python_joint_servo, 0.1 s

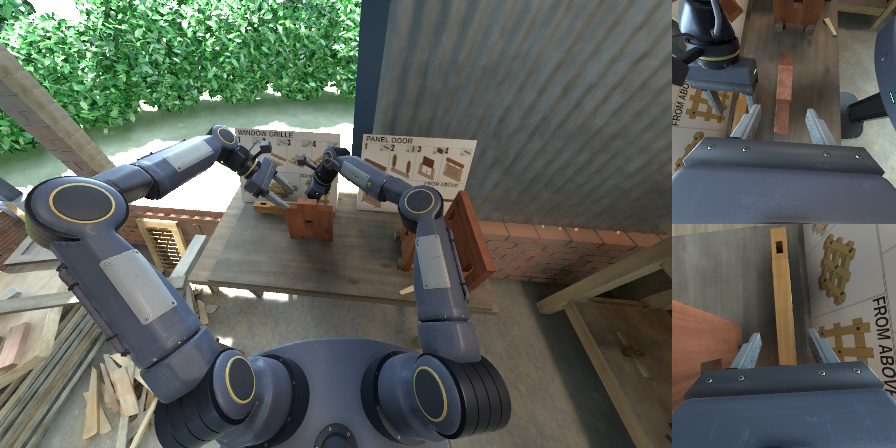R joints -4 78 47 42 140 -63 -53, 655 99 114, 7 52 -85, 99 -13 0, 67. L joints 22 41 33 72 -2 74 89, 548 138 233, -7 -64 -77, -99 12 0, 65. Torso joints 561. Base. Camera 50 -1 719, 62 -1 -78, -2 -100 0
right.servo_j([-0.061, 1.365, 0.818, 0.727, 2.441, -1.108, -0.916])
right.gripper.move(0.067)
left.servo_j([0.379, 0.724, 0.583, 1.253, -0.029, 1.297, 1.561])
left.gripper.move(0.065)
torso.move(0.561)
base.move(0.000, 0.000, 0.000)

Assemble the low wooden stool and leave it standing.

right.servo_j([-0.070, 1.382, 0.817, 0.707, 2.439, -1.108, -0.922])
left.servo_j([0.375, 0.731, 0.580, 1.261, -0.030, 1.283, 1.561])
